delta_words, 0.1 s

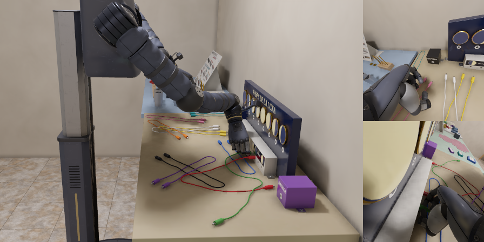R 272 546 1334, 27 96 6, -2 7 -100, 0, tips 18 36 106, 19 57 108, 6 45 63, -10 43 56, -22 42 51. L 44 393 1733, 24 94 -25, -72 0 -69, 12, tips 17 -28 106, 18 -66 108, 6 -43 74, -10 -40 66, -21 -39 60. Base. Camera 558, 1 30 96, 100 -2 0

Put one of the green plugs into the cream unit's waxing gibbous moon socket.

R right 11 cw 3t504522485i505477480m500500500r500499500l500500500 L right 1 tipaway 0 open 1t500501501i500500500m500500500l500500500 B500500500
